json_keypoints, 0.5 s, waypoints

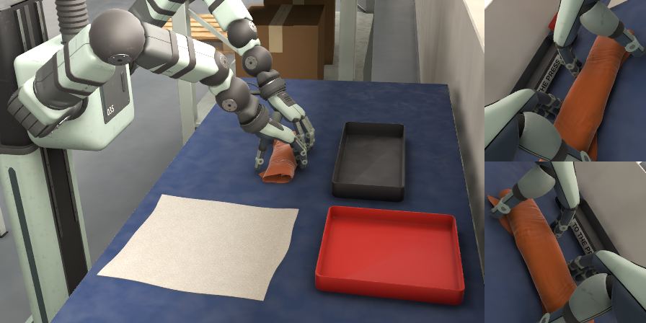R 520 -55 15, -2 5 -100, 90 43 0, 80, tips 12 -7 104, 17 86 105, 4 85 106, -10 86 102. L 520 49 15, -2 -5 -100, -92 40 0, 79, tips 12 7 104, 17 -85 105, 3 -85 106, -11 -86 102. Base. Camera 752 -1247 606, -23 87 -43, 97 24 -4
{"right": {"points": [521.9, -60.9, 135.1, 474.5, -76.8, 15.2, 564.7, -34.1, 15.4], "thumb": [12.4, -6.9, 104.3], "index": [17.2, 86.0, 105.2], "middle": [3.8, 85.1, 105.7], "ring": [-10.4, 86.0, 102.4]}, "left": {"points": [523.4, 54.9, 135.1, 474.8, 68.8, 15.5, 566.0, 29.1, 15.2], "thumb": [12.4, 6.7, 104.4], "index": [17.4, -85.3, 105.1], "middle": [3.0, -85.5, 105.7], "ring": [-10.7, -86.2, 102.4]}, "base": [0.0, 0.0, 0.000]}

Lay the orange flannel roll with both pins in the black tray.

{"right": {"points": [522.1, -59.8, 129.8, 474.5, -75.7, 9.9, 564.9, -33.0, 10.0], "thumb": [12.5, -7.2, 104.7], "index": [17.1, 86.1, 105.8], "middle": [3.8, 84.8, 105.6], "ring": [-10.1, 86.2, 102.6]}, "left": {"points": [523.3, 54.6, 130.0, 474.6, 68.5, 10.4, 565.7, 28.8, 10.0], "thumb": [12.4, 6.8, 104.4], "index": [17.3, -85.5, 105.1], "middle": [3.0, -85.7, 105.7], "ring": [-10.7, -86.6, 102.3]}, "base": [-0.2, 0.0, 0.000]}
